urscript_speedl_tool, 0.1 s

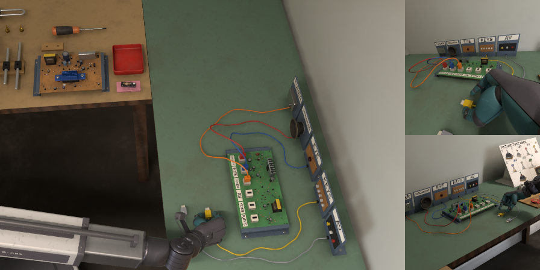R 115 1358 580, -10 70 71, 99 -1 15, 14, tips 15 24 122, 15 71 123, 6 36 87, -9 31 78, -19 32 70. Base. Camera 1396, 6 84 54, 100 -7 0

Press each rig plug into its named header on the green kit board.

speedl(in_tool([-0.040, 0.011, 0.065, -0.02, -0.04, 0.04]), a=5)
rq_move(219)
set_thumb([-0.001, 0.015, 0.000])
set_index([-0.004, -0.024, -0.005])
set_middle([0.000, 0.000, 0.000])
set_ring([0.000, 0.000, 0.000])
set_little([0.000, 0.000, 0.000])
set_base([0.000, 0.000, 0.00])
